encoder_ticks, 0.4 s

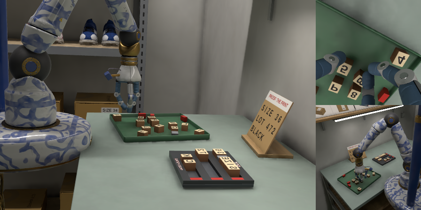R joints -12 21 32 121 -17 42 -40, 350 244 72, 0 0 -100, -10 100 0, 24, tips 0 -44 147, 7 4 147, -8 4 147. Torso joints 537. Base. Camera 259 -1115 372, 14 97 -21, 99 -14 5
1907,2293,2413,3425,1854,2526,1592,24,0,-44,147,7,4,147,-8,4,147,537,0,0,2048

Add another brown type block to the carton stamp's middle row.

1796,2355,2429,3378,1799,2530,1634,24,0,-44,146,6,3,147,-7,4,147,537,0,0,2048
